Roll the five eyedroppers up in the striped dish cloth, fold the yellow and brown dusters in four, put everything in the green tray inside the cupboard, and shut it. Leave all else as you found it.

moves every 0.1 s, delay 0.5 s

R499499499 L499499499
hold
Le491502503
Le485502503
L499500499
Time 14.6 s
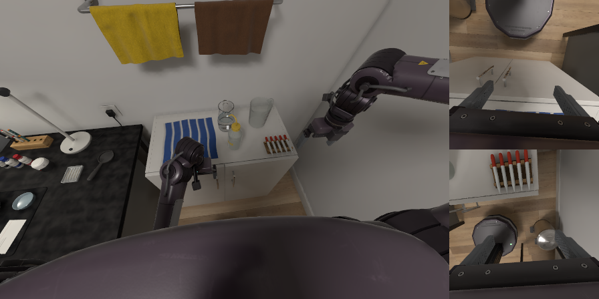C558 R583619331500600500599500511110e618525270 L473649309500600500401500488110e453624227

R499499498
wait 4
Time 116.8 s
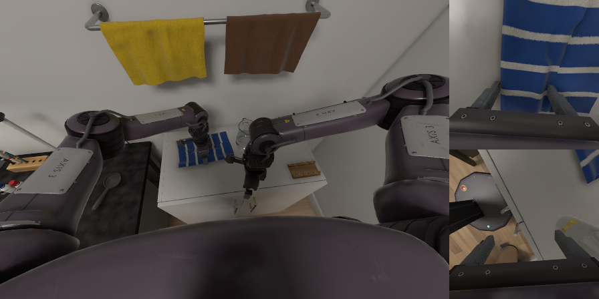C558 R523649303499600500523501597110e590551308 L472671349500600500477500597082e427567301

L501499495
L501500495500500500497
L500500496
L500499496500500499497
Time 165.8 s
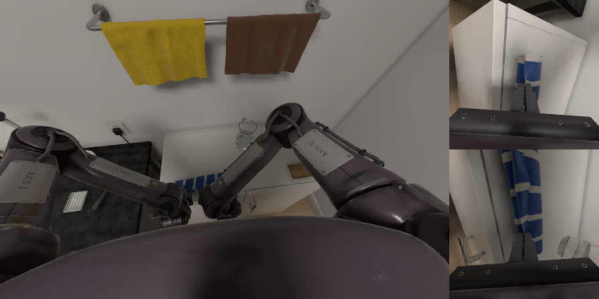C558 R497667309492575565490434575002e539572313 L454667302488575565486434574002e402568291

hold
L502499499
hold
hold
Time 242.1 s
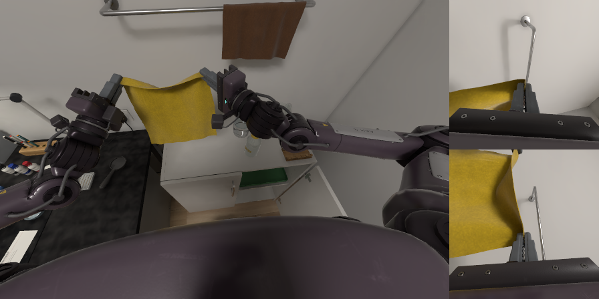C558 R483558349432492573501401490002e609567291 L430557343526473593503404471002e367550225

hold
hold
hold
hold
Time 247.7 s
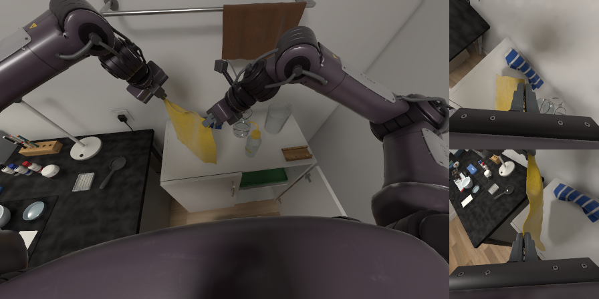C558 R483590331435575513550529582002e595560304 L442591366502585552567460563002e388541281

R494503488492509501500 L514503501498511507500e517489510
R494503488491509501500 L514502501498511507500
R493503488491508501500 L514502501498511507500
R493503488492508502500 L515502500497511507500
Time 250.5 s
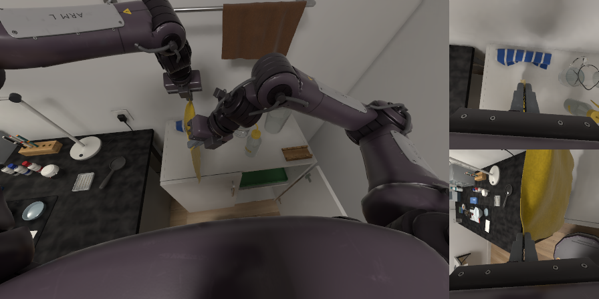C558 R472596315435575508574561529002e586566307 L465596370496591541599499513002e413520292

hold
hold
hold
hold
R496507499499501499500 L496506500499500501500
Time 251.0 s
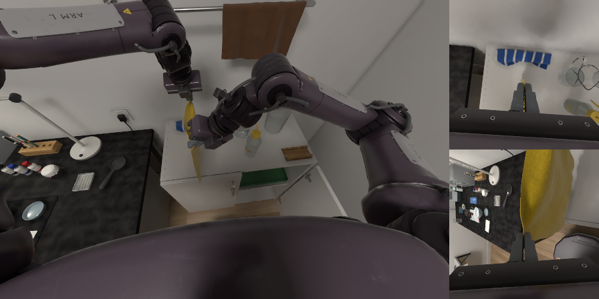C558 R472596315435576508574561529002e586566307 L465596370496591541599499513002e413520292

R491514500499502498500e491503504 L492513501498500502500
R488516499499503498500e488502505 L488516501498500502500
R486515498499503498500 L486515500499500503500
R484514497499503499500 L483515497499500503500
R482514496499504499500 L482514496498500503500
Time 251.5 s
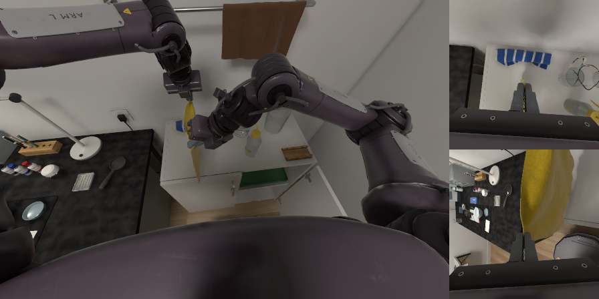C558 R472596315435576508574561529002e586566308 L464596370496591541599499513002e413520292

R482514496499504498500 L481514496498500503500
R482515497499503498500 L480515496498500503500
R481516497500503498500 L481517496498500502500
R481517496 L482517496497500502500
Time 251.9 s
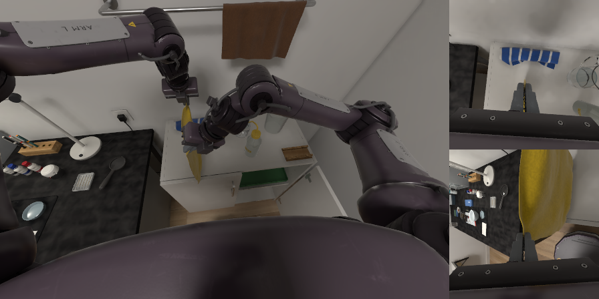C558 R466604314438578509577559524002e581568309 L459604370492592538599503513002e413523293

R482518495501503499500 L481517496497500502500
R482518496500503498500 L482518495498500502500
R482518496500503498500 L482519495498500502500
R483518496501503498500 L482518496498500502500
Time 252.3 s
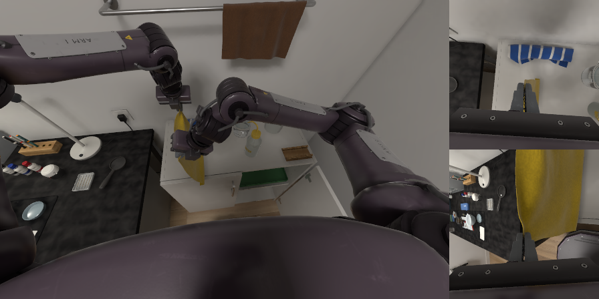C558 R458611314440579511580557520002e572570312 L451611369488593535599508513002e410525293

R484517496501502498500 L484517497498500501500
R486516497500502498500e483510497 L486516497498500501500
R487515497500503499500e484517493 L486515497
R488515497500503499500e486520491 L487514497499500501500
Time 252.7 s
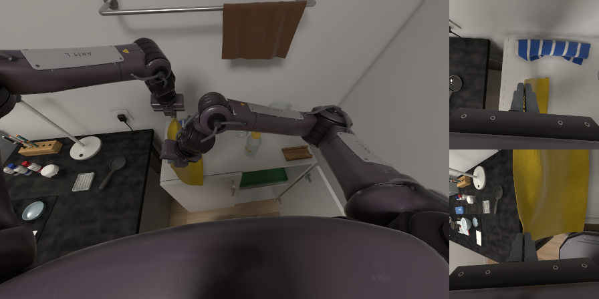C558 R450619312443581513582555517002e563574313 L442619368486594532599511513002e407529293

R490513497500502499500e487517491 L490512497499500501500
R492509498500502499500e490512493 L492509497499500501500
R496504498e494506496 L496505498
hold
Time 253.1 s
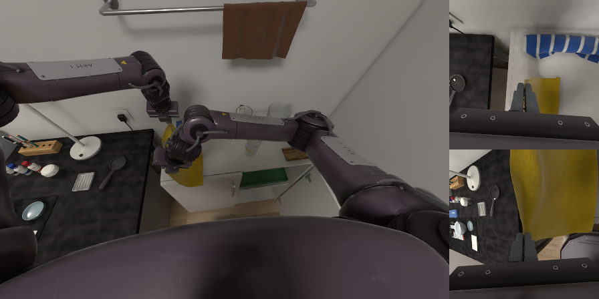C558 R443627311446583516584552514002e554577312 L435627367484595528598513513002e405533292

R502499499
hold
hold
hold
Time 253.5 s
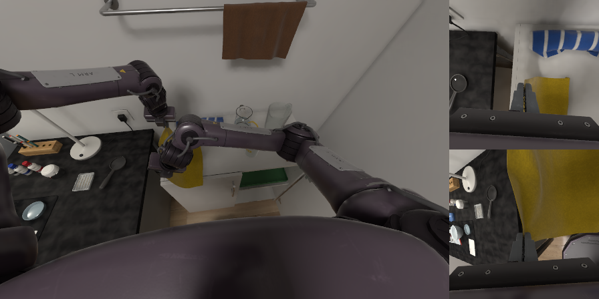C558 R438633311448584518585551511002e548585308 L430633366483595527598514513002e404536292

L501498499
L502498499
R502499499
hold
L501499499
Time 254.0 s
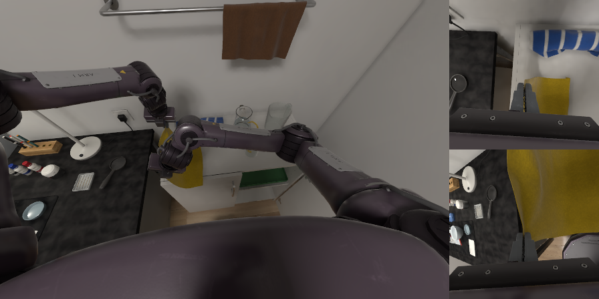C558 R438633311448584518585551511002e548585308 L430633366483595527598514513002e403536292

hold
hold
R506491500500498501500 L506490500501500500500
R512481502500496502500 L512481501502500499500
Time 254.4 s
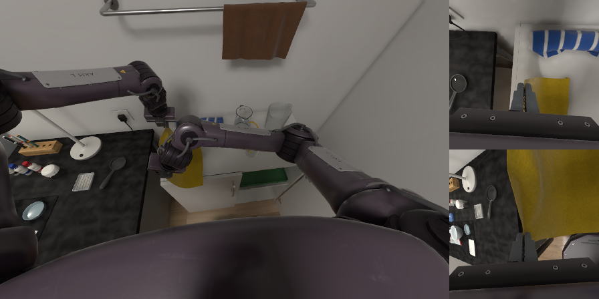C558 R438632311448584518585551511002e548585308 L431632367483595527598514513002e404536292

R520473503500495503500 L520472502503500498500
R525468503501494504500 L525468503504500498500
R527467503501494504500 L527467503505501498500e508485500
R526470503500494504500 L526470503505501498500
R524474503500494503500 L524474503504500497500
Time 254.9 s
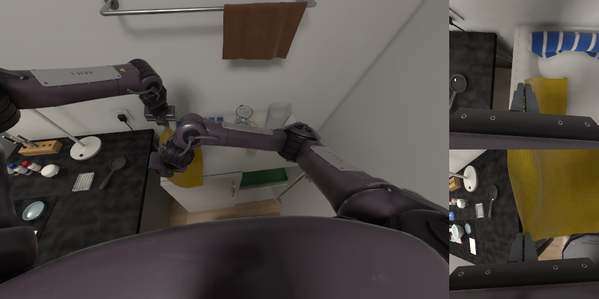C558 R440630311447583517585552513002e549585308 L432630367484595528598513513002e404535292

R523477503501495502500 L523476502502500497500
R522478502501497501500e523485502 L523478502502500497500
R523478502502497501500e526478502 L523478502502500498500
R524479502502496502500e528482498 L524479502502500498500
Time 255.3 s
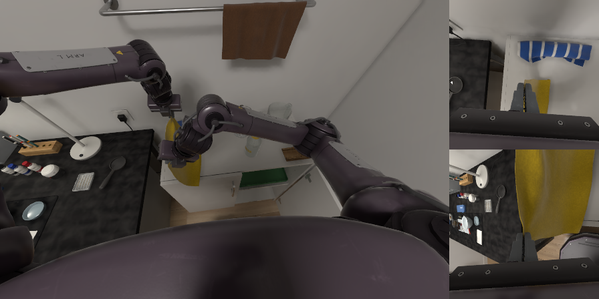C558 R450616313441579513580556521002e560582310 L442617369487593534599509513002e405529291

R525482502501496502500e528490494 L526481502502501497500
R526486502501497502500e527495491 L526486502502500497500
R525489502502497501500e526496490 L525489502501500498500
R523493502502497501500 L524493502
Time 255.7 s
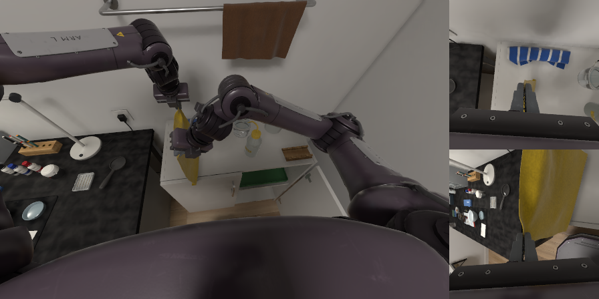C558 R460606314438578510577558527002e571577310 L452606370491592538599504513002e408525292

R522495502502497501500 L523495502
R522497501502497501500 L522497501
R522497501502497501500 L522496501501500500500
R522497502502497501500 L522497502
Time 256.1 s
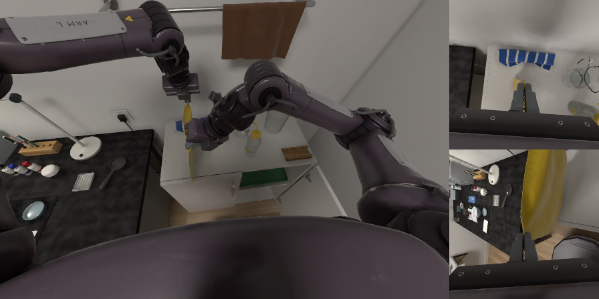C558 R471599316435576508574560532002e583571308 L463599372495591540599500513002e413522293

R521498502502497500500 L521498501
R517499501502498500500 L517498501
R512499500 L512498501
R505499499501499500500 L506499499
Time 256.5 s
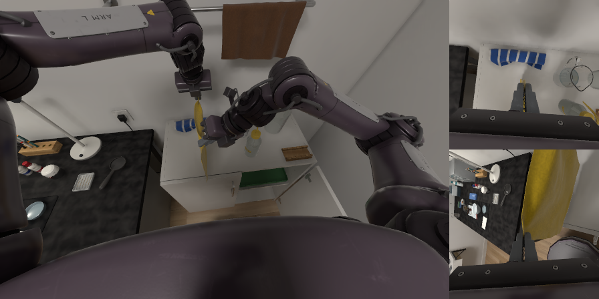C558 R481597317434574508571560537002e593571302 L473597373495591540599499513002e421522296

R500499498
hold
hold
hold
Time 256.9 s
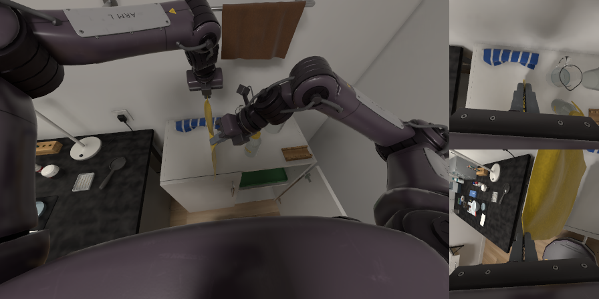C558 R489597318433574508569559541002e602570296 L482597374495591541599499513002e429522298

hold
R499500499 L499499499
L497500499
L497500498
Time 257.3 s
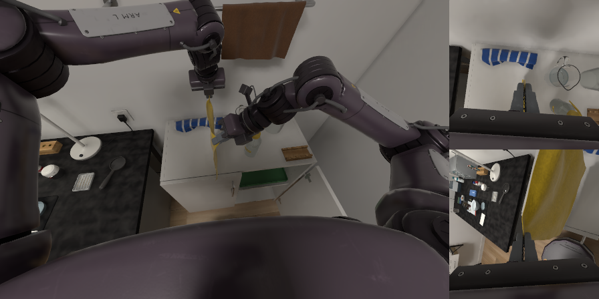C558 R490597318433574507569559542002e604569294 L483597374495591541599499513002e431522298

hold
hold
hold
hold
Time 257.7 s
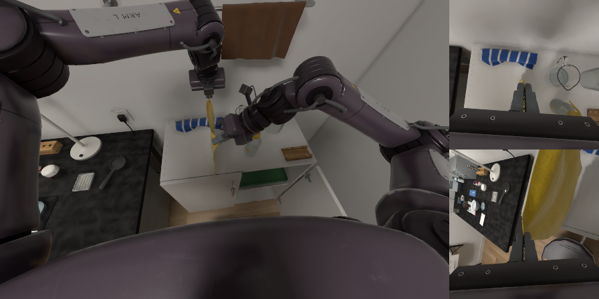C558 R490597318433574507569559542002e603569294 L483597374495591541599499513002e430522298

hold
L499499499
hold
hold
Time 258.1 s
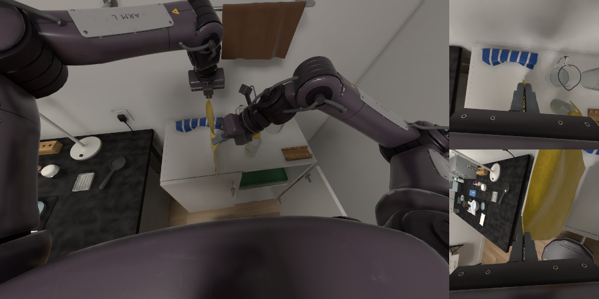C558 R490597318433574507569559542002e603569294 L483597374495591541599499513002e430522298

hold
hold
hold
hold
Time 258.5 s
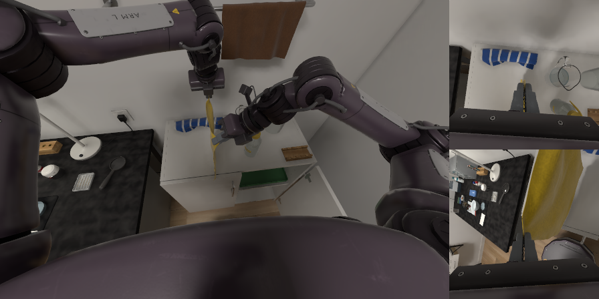C558 R490597318433574507569559542002e603569294 L483597374495591541599499513002e430522298

R491502497499501500500 L491502497
R483504496498503500500 L483504496499500501500
R478505496497503499500 L478506496
R478506496497503499500 L478507496499500501500
R479507496498504499500 L479507496e489500497
R480507496498504499500 L480506496499500501500
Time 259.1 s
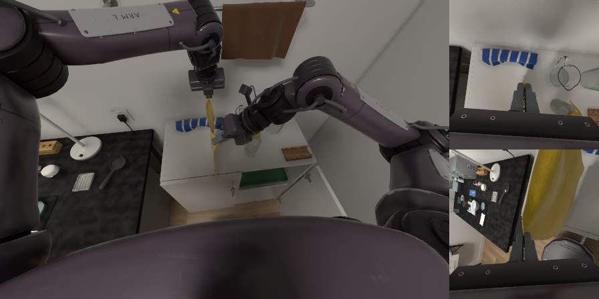C558 R490597318433574508569559542002e603569294 L482597374495591541599499513002e430522298

R480507496497504499500 L479506496499500502500
R479508496497504499500 L479508496
R478509497498504499500 L478510496500500501500
R478510497498503498500e478501510 L478510496500500501500
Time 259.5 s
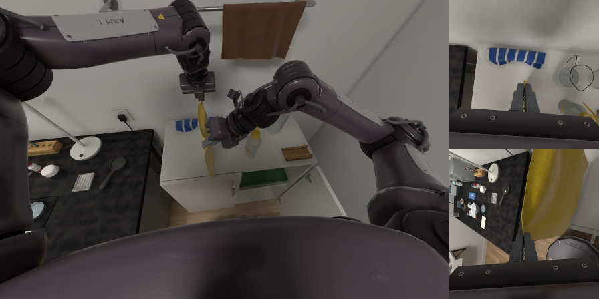C558 R481600317434575507572560535002e596572300 L474600373494592539599501513002e425523297

R479511496498503499500 L478511496500500502500
R479512496499503499500 L479512496499500502500
R480514496499503499500 L480514496498500501500
R481514497499503499500 L481515496498500501500
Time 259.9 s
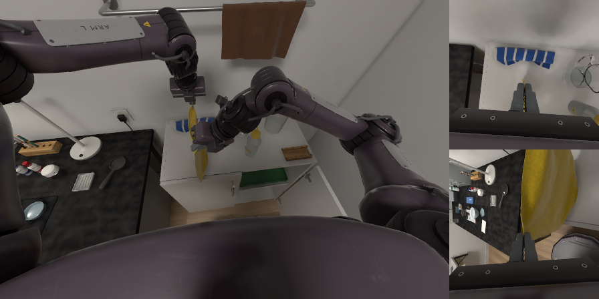C558 R471604316436576508575560527002e584574306 L463604372492592539599503513002e417523295

R481515497500504498500 L480515496498500502500
R481516496500504498500 L481516496498500502500
R481517496500503498500 L481517496498500502500
R482517496501503498500 L481517496497500503500
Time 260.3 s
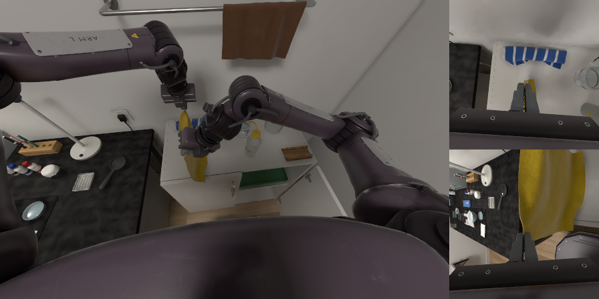C558 R463609315438578509577559523002e577576309 L455609371490592537599505513002e413525294

R483518495501503497500 L482517496497500503500
R483518495500504497500 L483517496497500502500
R484516497500504498500 L484516496497500501500
R486514497 L486515496498500501500
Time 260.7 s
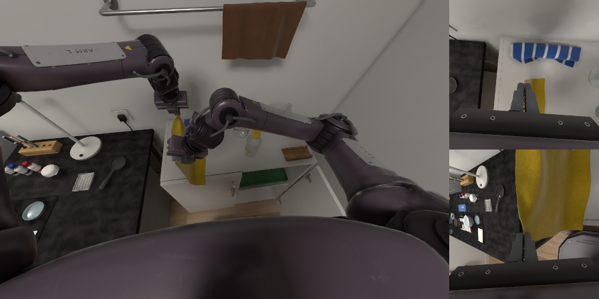C558 R454616314441580512580557519002e568578310 L447617370488593534599508513002e409528293

R487514496500502499500 L487515496499500502500
R488514497500503499500 L487514497499500502500
R490512497501502499500 L489512497499499501500
R492509498501502499500 L492509498
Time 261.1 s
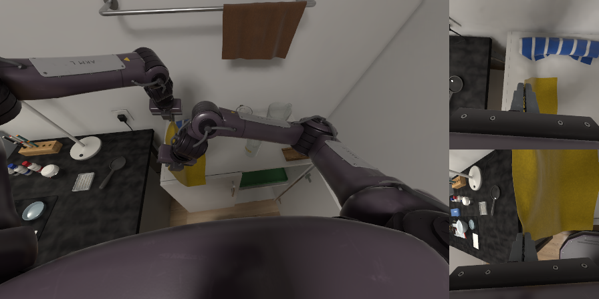C558 R446625312445582515583553515002e558581310 L438625368485594530598512513002e407532293

R496504499 L496504499499500500500
R500501499
hold
hold
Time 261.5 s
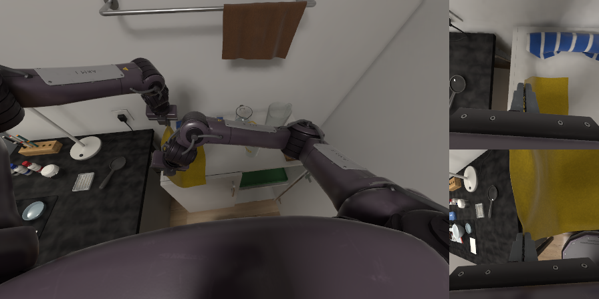C558 R440631312447583517585552512002e551583309 L432631367483595528598514513002e405535293

hold
hold
hold
R502498499 L502499499
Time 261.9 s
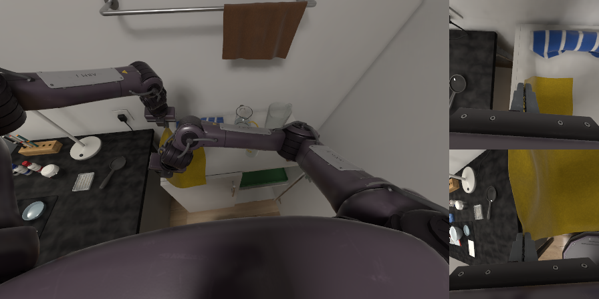C558 R438633311448583518585551511002e548584308 L431634367483595526598514513002e405536293

hold
hold
hold
hold
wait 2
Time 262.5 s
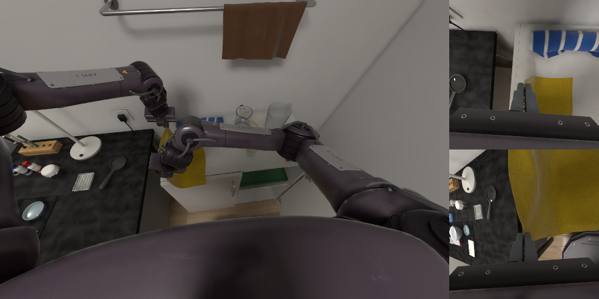C558 R438633311448583518585551511002e548584308 L431633367483595526598514513002e405536293

hold
Le498512501
Le494521500
Le494522499
Le496523500
Le497523500
Le497523499
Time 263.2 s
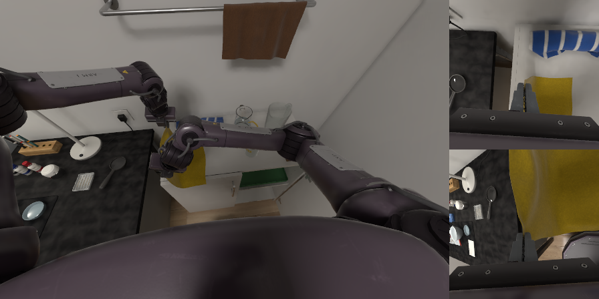C558 R438633311448583518585551511002e548584308 L431633367483595526598514513002e405536293

L502499498e499523499
R501500499 Le500521499
R503502499e501506497 L502501499500500501500e504518501
R508507499e507514493 L506507501499500502500e510510506
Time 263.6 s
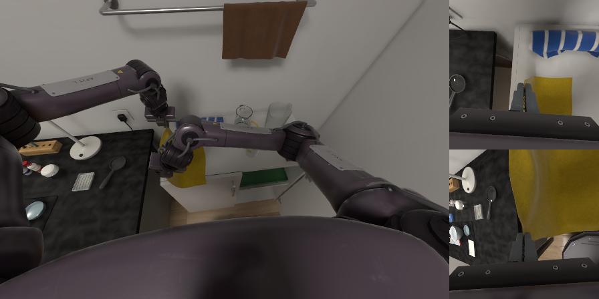C558 R438633311448583518585551511002e548584308 L431633367483595526598514513002e401545292

R513512498e512517491 L511513502499499502500e516505510
R515514499501500499500e514512493 L514514502499499502500
R516515500 L515514501498499502500
R517516501 L516515501498499502500
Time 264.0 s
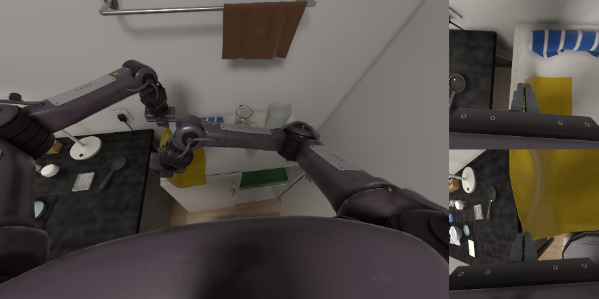C558 R438633311448583518585551511002e548584308 L431633367483595526598514513002e399555291

R518516501501500500500 L517516501498500502500
R519515502 L519515501498500502500
R519516501501500499500 L519515501498499502500
R518516501 L518515501498499502500
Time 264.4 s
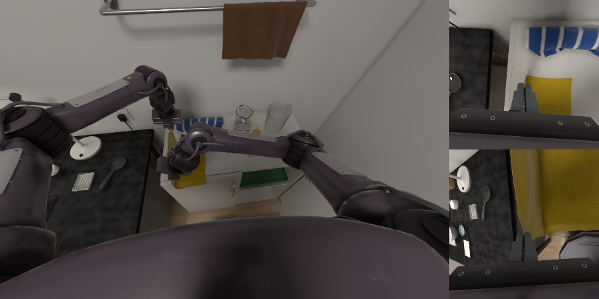C558 R444640311449584519586550512002e554591305 L436640368480595524598517514002e406559295

R517515502 L517514501498500502500
R517515502 L517514501498500502500
R517515501501501500500e516499497 L517514500
R516515501 L516514500499500502500
